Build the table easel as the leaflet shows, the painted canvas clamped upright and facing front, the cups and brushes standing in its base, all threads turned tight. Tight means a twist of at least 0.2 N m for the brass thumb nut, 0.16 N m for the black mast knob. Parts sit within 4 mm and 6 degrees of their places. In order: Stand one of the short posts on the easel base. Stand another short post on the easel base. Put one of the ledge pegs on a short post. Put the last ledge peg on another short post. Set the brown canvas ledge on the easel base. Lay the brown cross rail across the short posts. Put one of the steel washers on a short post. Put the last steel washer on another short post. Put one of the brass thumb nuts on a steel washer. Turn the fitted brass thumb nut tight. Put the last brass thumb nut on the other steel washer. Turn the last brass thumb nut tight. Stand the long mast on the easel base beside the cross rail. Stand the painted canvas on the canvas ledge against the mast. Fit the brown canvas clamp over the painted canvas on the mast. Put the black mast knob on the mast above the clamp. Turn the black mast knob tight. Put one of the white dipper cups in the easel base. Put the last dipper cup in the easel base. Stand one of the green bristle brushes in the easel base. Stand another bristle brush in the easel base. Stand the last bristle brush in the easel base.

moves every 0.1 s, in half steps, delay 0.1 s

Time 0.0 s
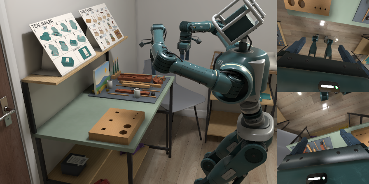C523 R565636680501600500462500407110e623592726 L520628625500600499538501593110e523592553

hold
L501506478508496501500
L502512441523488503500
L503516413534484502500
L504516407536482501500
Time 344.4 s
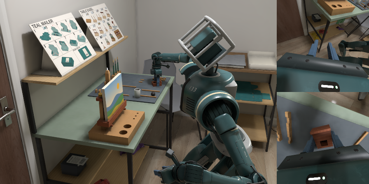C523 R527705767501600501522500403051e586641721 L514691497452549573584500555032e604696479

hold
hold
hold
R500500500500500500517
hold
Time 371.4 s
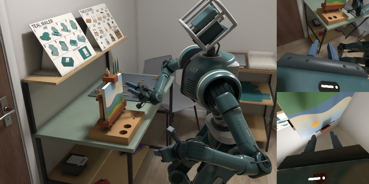C523 R479649625426448457529533410046e544650711 L514667497452549573584500555032e604672479

R514534557522474485500
R508530559522476481500
R502524558523478479500
R499520557523480479500
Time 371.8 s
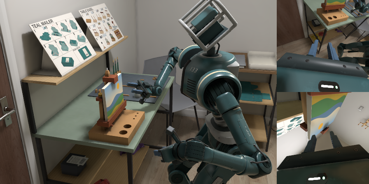C523 R482656637431466436550542424046e556633719 L514667497452549573584500555032e604673479

R497520553523482477500
R497520551525482475500
R497520551525484475500
R499520551525488475500
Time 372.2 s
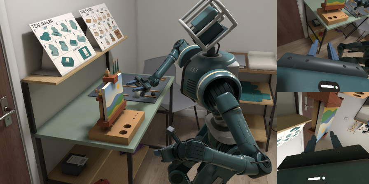C523 R482660648437490423566544440046e566621722 L514667497452549573584500555032e604673479

R500522548525490475500
R505524550527490472500
R507526550529492472500
R508524547529494472500
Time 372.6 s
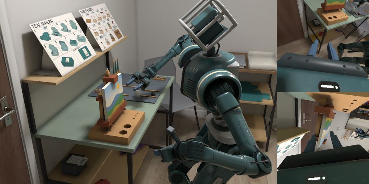C523 R482665659443517419579540453046e572613722 L514667497452549573584500555032e604672479

R510524545527494474500
R512526547529494474500e508478497
R514526547529496474500e503476496
R516526546529498474500e499470494
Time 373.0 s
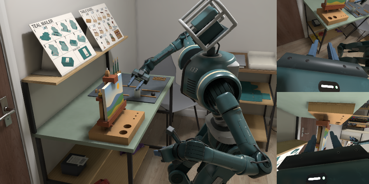C523 R485670669452543424587533464046e574607721 L514667497452549573584500555032e604672479

R520528546529498474500
R522524546531500476500
R526524547531500476500
R530524546531500476500
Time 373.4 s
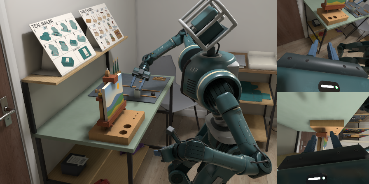C523 R489676679463567435593523471046e573600719 L514667497452549573584500555032e604672479

R533524548531502476500
R535524550531502478500
R539524551531504478500
R543522553531504478500
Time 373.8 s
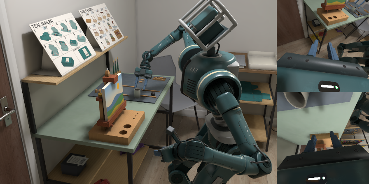C523 R497681690476585453596513474046e571591716 L514667497452549573584500555032e604672479

R550522556532504480500
R552524560534504479500
R553530566534504481500
R549532568532506482500e467472478
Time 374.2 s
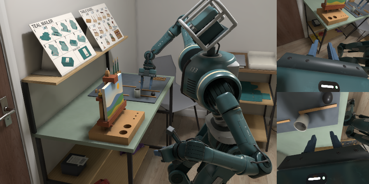C523 R507686702489596475596505473046e567580711 L514667497452549573584500555032e604672479

R545532565530506486500e465480480
R536528556527504488500
R523520539519502491500
R513512524512502496500
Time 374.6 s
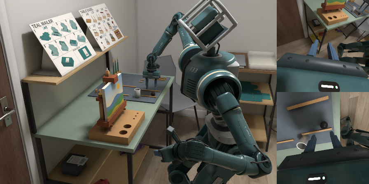C523 R516692714498600495596500471046e560575707 L514667497452549573584500555032e604673479

R508506513508502499500
R507504507
hold
hold
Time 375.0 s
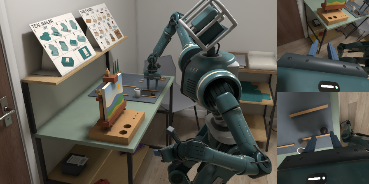C523 R518694717499600500595501470046e556574705 L514667496452549573584500555032e604672479

hold
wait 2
R502520500502500498500
R506538499501500496500
R506542499501500496500
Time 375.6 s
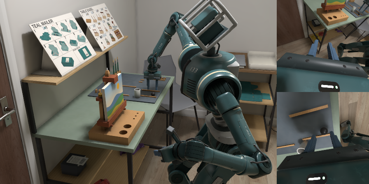C523 R518695717500600500595501470046e555575705 L514667496452549573584500555032e604672479

R502532500
R500528500
R500526500
R502516500
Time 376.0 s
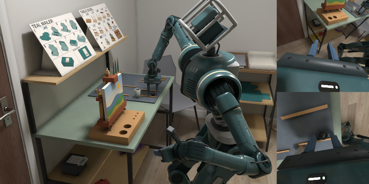C523 R519702717501600501595499470046e550580707 L514667496452549573584500555032e604672479

R500504500
hold
hold
R500500500500500498460
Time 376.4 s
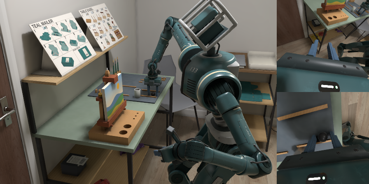C523 R519705717501600501595499470046e549581707 L514667497452549573584500555032e604672479

R500500500500500498460
R500500500500500500460
R500500500500500500467
hold
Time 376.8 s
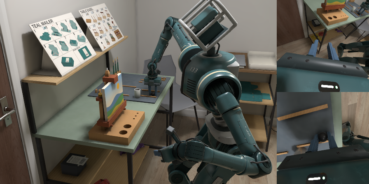C523 R519704717502600501595498470030e549581707 L514667497452549573584500555032e604672479

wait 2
R500492502
R500482502
R500476500
R500478500
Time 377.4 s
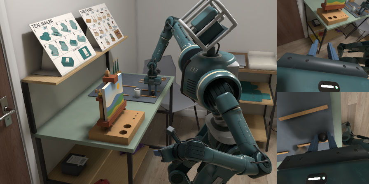C523 R519703717502600501595498470029e550580707 L514667497452549573584500555032e604672479

R500484500
hold
hold
hold
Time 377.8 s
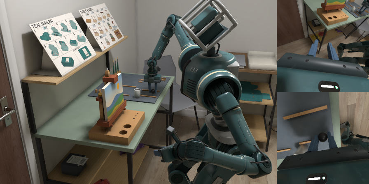C523 R519699717502600501595498470029e551578706 L514667497452549573584500555032e604672479

R495488491494494515500
R491476481488488528500
R488472473486484532500
R486478472488482532500
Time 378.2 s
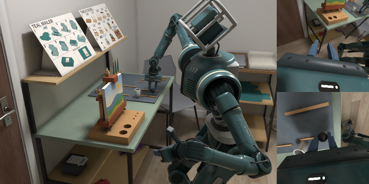C523 R518697715492600497596507474029e559577708 L514667497452549573584500555032e604672479

R482484470488482532500
R481488466486482532500
R479492464486482532500
R477494463488482532500
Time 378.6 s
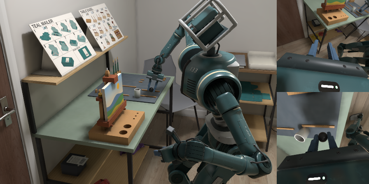C523 R514693709470594485595527485029e576581711 L514667497452549573584500555032e604672479

R473494461488482532500
R467494462488480532500
R459496463488480532500
R453498462490480532500
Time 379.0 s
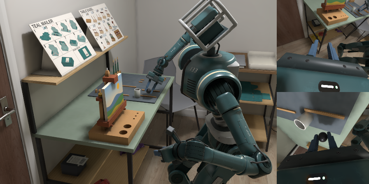C523 R508692700452583472587548494029e588593715 L514667496452549573584500555032e604672479

R446498461490480532500
R442496459490480532500
R436492458490480532500
R434488456492478531500
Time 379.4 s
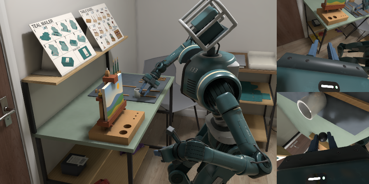C523 R497692692440568458574567501029e590609719 L514667497452549573584500555032e604672479

R429484451494476529500
R424480447493474527500
R418476442495472525500
R415472439499468520500
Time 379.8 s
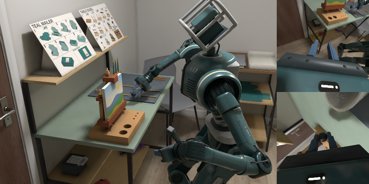C523 R482689682436552443558581509029e580620722 L514667497452549573584500555032e604672479

R419460440504466512500
R426448443509466505500
R434438446514470500500
R443430447520472495500e423482484 Le498500500
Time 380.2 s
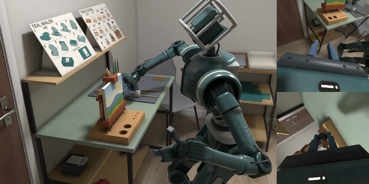C523 R465681670447547430546586523029e561622721 L514667497452549573584500555032e604672479

R451422450523474493500e427470479
R460416453525476491500e432462477
R470414454527480488500e434458472
R476410453529482490500e435446466
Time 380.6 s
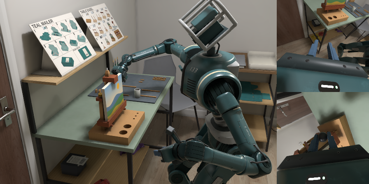C523 R454665659464561429543578545029e545617717 L514667497452549573584500555032e604673479

R482408454531482490500
R490408453533484490500
R499412450533486490500
R509412446533486490500
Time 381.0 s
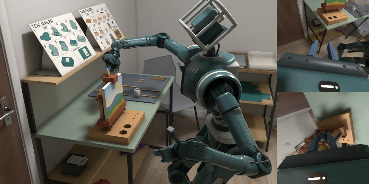C523 R449645649478578441541562567029e532605709 L514667497452549573584500555032e604673479

R517412445535486489500
R521414447537488491500
R525416444535490491500e472420423
R526420440535490491500
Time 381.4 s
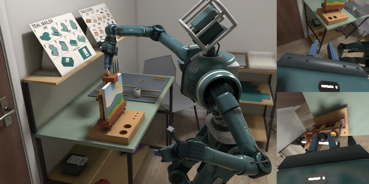C523 R452627638489592462538540584029e523590696 L514667497452549573584500555032e604673479

R525434428535490493500
R524452418533490494500
R518480425529492494500
R514502438524494495500
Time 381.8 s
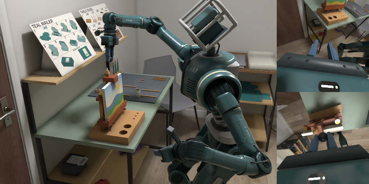C523 R457613624496599486533515593029e517575677 L514667497452549573584500555032e604673479

R509510459516496496500
R505508475508498497500
R502504488504498499500
R503502492
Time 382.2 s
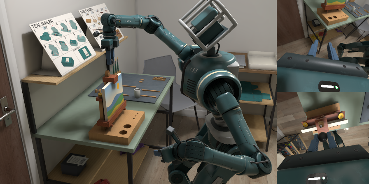C523 R459613614499600499530502595029e514572665 L514667496452549573584500555032e604673479

R501500496
hold
hold
hold
hold
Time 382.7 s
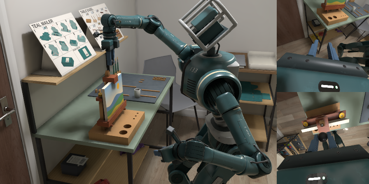C523 R459613613499600499530501596029e514572664 L514667497452549573584500555032e604673479

R498502502
R494502503502500498500
R490502503
R488502504
R489502506
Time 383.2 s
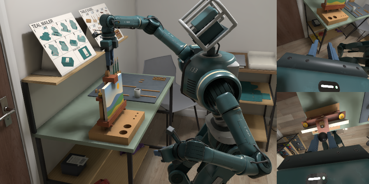C523 R458614613500600500530500596029e513573663 L514667496452549573584500555032e604673479

R491502505
R490502503502500502500
R488504504
R488504504
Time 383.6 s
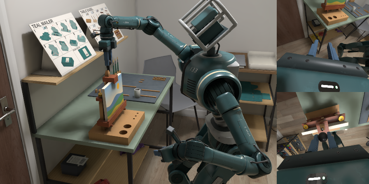C523 R456614614500600501530499596029e512573662 L514667497452549573584500555032e604673479

R488502504
R492504503
R496508503
R498510502
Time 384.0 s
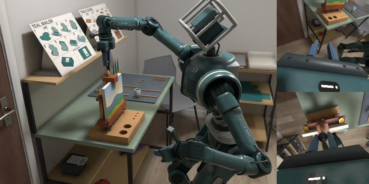C523 R454615615500600501530499596029e511574661 L514667497452549573584500555032e604673479

R498510500
R500510500
R500512500
R500512500
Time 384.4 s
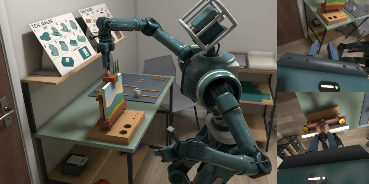C523 R454617615500600501530499596029e511575662 L514667497452549573584500555032e604673479

R500512500
R500512500
R500512500
R500510500
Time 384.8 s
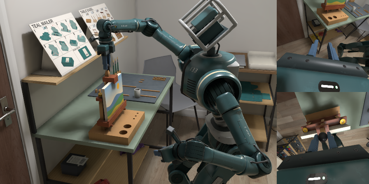C523 R454620615499600501530499596029e511576663 L514667497452549573584500555032e604673479

R500500500
hold
hold
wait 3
R500500500500532498500
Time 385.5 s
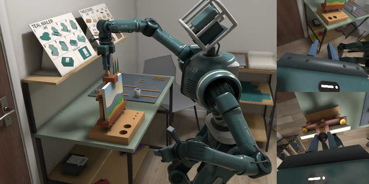C523 R454620615499600501530499596029e511576663 L514667497452549573584500555032e604673479

R500500500500562500500
R500500498500576500500
R500500498500576500500
R500500500500576500500
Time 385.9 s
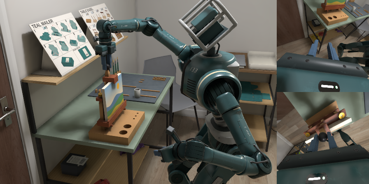C523 R454620615500600501561499579029e511575662 L514667497452549573584500555032e604673479

R500500500500574500500
R500500500500562500500
R500500500500550500500
R500500500500554502500e509486493
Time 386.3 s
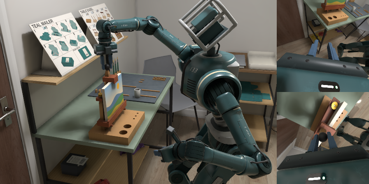C523 R454620615500600502593499538029e512573661 L514667497452549573584500555032e604673479

R500500500500568502500
R500500498500576502500
R498500498498576502500
R498500500498576502500
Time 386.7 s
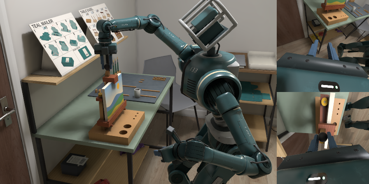C523 R454620615500600502600500492029e514570659 L514667497452549573584500555032e604673479

R498500500500572502500
R500500500500546502500
hold
hold
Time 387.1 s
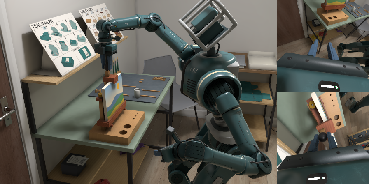C523 R454620615500600501585501448029e515569658 L514667497452549573584500555032e604673479

R498500500
R498500500500500500510
R498500500500500500509
hold
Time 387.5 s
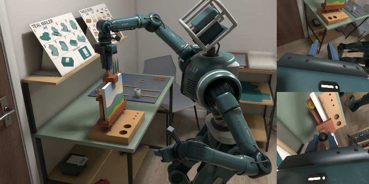C523 R454620615500600501585500447036e515569658 L514667497452549573584500555032e604673479

hold
R500500500500494500500
R500500500500456500500
R500500500500414500500
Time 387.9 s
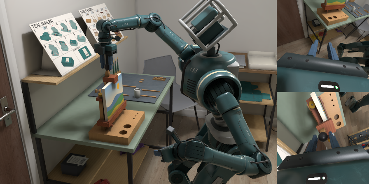C523 R454620615500600501587500451038e515569658 L514667497452549573584500555032e604673479

R500500500500394500500e491512509
R500500500502390500500
R500500500502390500500
R500500502500390500500
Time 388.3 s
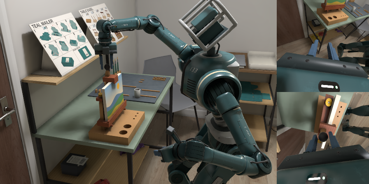C523 R454620615500600502597500525038e513571660 L514667497452549573584500555032e604673479

R500500500500390498500
R500500500500390498500
R500502500500390500500
R500500502500390500500e495510507
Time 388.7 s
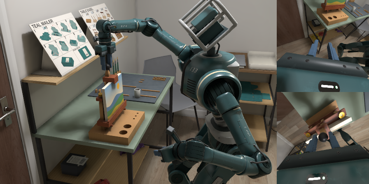C523 R454620615500600501549499587038e511576662 L514667496452549573584500555032e604673479

R500500500502390500500
R500500498500390500500
R500502500500390500500
R500500502500390498500
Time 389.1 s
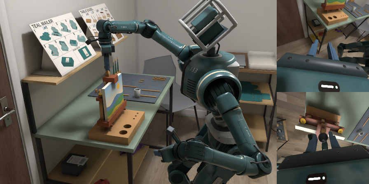C523 R454620615500600501471499596038e509578664 L514667496452549573584500555032e604673479

R500500500500390500500
R500500500502390500500
R500500500502388500500e496508501
R500500500500390498500
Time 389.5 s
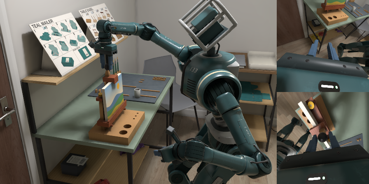C523 R454620615500600502411499545038e507582665 L514667497452549573584500555032e604673479

R500500500500390498500
R500500500500390500500
R500500500500390500500
R500500502500390498500
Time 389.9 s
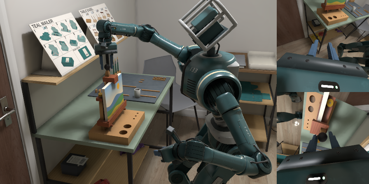C523 R454620615500600501406500466038e506584665 L514667497452549573584500555032e604673479

R498502502502390498500e496506499
R500502500502390500500
R502498498500388500500e500498500
R500500500500396498500e504494499
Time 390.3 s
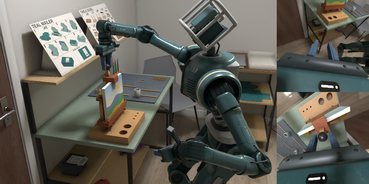C523 R454620615500600502459501409038e505586665 L514667497452549573584500555032e604673479

R498500500500434500500
R500500500
hold
hold
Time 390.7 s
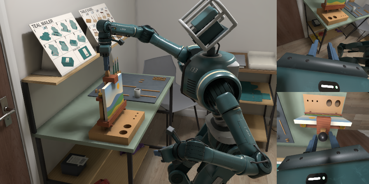C523 R454620615500600501498501400038e505586666 L514667497452549573584500555032e604673479

R500500500500500500462
hold
hold
hold
